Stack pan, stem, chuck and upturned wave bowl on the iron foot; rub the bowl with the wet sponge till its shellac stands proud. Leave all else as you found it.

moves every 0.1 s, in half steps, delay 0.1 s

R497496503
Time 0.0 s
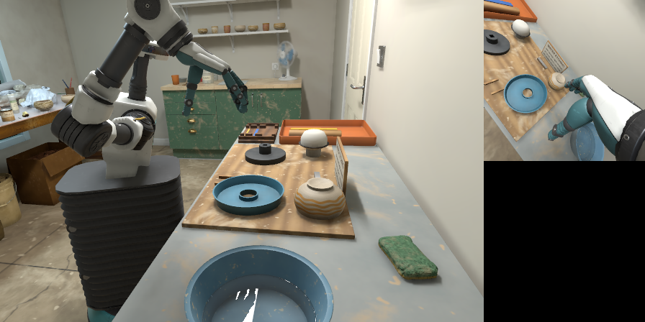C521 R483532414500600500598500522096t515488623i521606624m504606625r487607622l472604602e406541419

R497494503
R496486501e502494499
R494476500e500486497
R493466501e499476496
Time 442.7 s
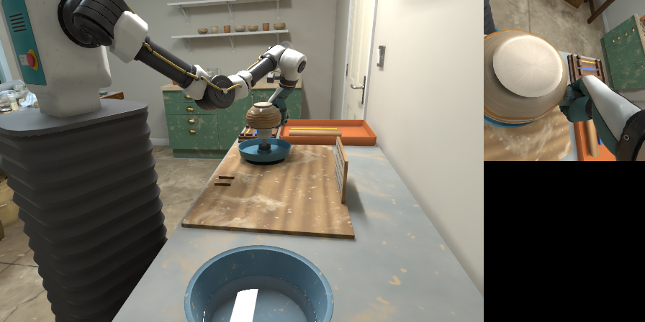C521 R537570526524596489445523580000t515547621i523558625m504557625r488553621l473555609e478534471

R504466486508508488500
R467456557508474488500
R437454577510456487500
R426460558511458488500
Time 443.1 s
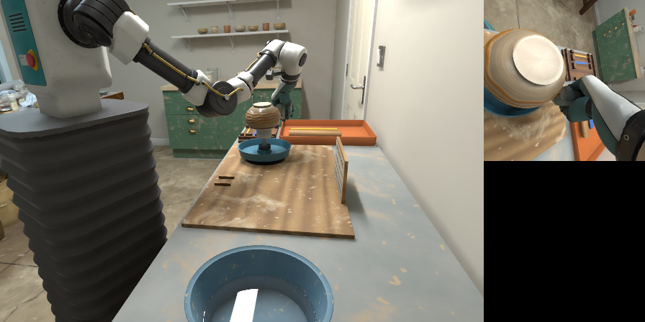C521 R536563529531595496442522578000t515547621i523558625m504557625r488553621l473555609e478536469

R447478524508472493500
R475490505502486499500
R492496497
hold
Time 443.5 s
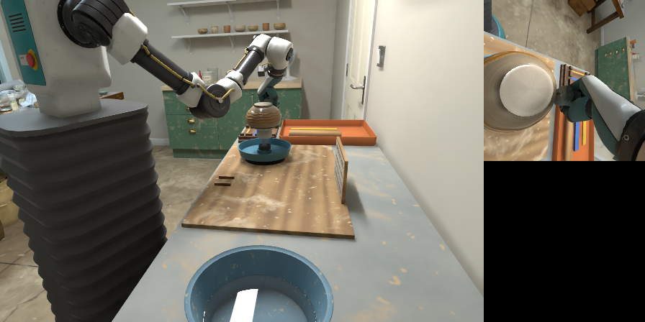C521 R527559535535593506430522568000t515547621i523558625m504557625r488553621l473555609e473539473

R496498501500500500500
hold
R496496501
hold
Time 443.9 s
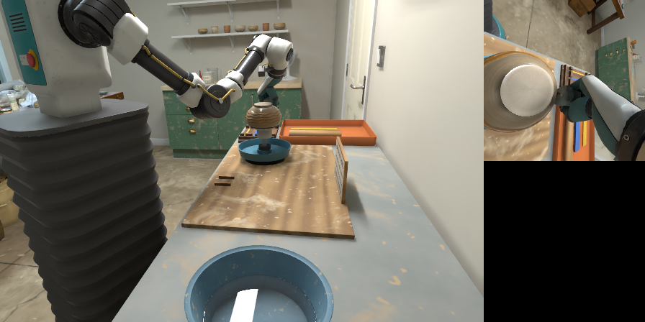C521 R526560535535593506430522568000t515547621i523558625m504557625r488553621l473555609e473539473

R503494495502504499500
R526486472505522496500
R548478446509542492500
R545478427509550489500
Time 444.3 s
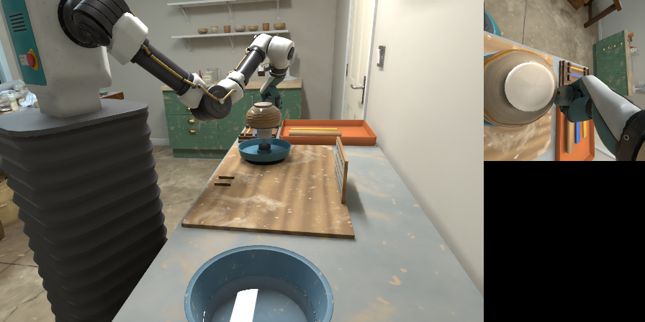C521 R530558532537593504438522575000t515547621i523558625m504557625r488553621l473555609e474539470

R525484431508542491500
R494484484505506493500
R469484540503470495500
R447490561502452496500
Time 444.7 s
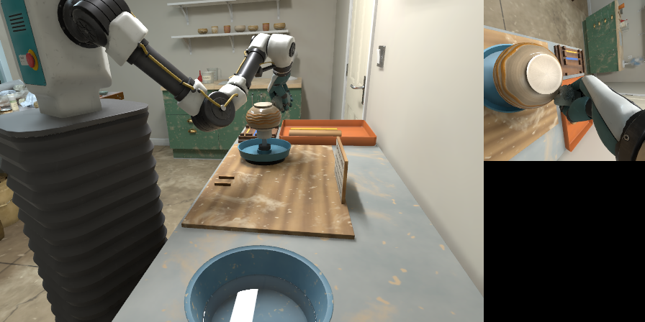C521 R535555523543590502452520585000t515547621i523558625m504557625r488553621l473555609e476542456

R445498547500456497500
R487500509500488500500
R532500473498524501500
R551504446497542503500
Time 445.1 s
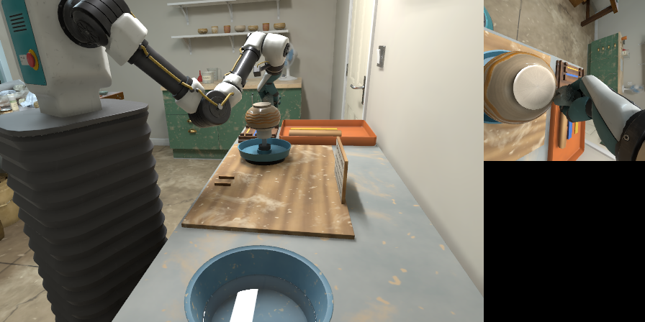C521 R529555531543590510438521575000t515547621i523558625m504557625r488553621l473555609e473542464

R541510444495540504500
R512506492495508504500
R479498547497472503500
R447494567498452501500
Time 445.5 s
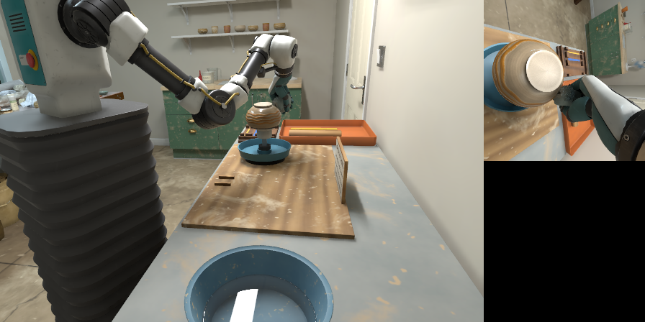C521 R535557526541591503446522581000t515547621i523558625m504557625r488553621l473555609e476540463

R437494549502456499500
R477492507505488496500
R528488465505524493500
R546490437503544495500
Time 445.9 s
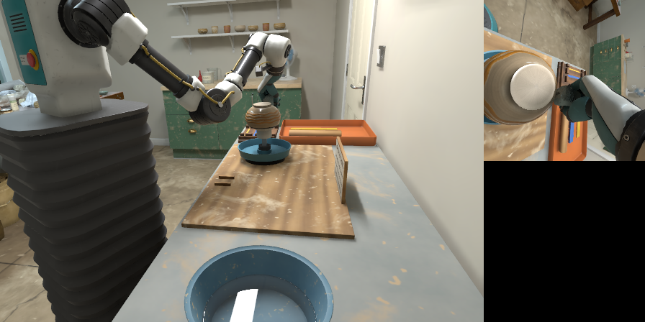C521 R529556532542590510435522573000t515547621i523558625m504557625r488553621l473555609e473541467

R532492439503540495500
R500490487505506496500
R471490540502472499500
R450496559497454500500
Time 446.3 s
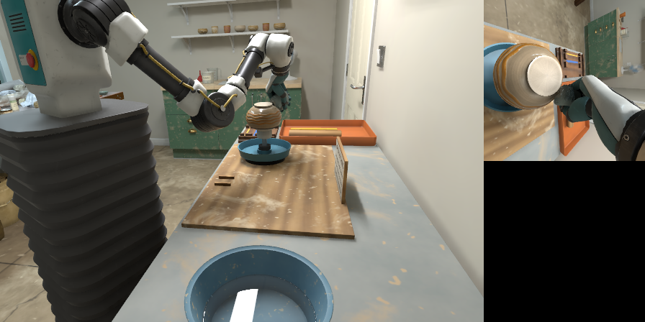C521 R533554526545589507444521580000t515547621i523558625m504557625r488553621l473555609e475542460

R445504547496456501500
R490508513495490504500
R543512479494524508500
R566522448491542511500
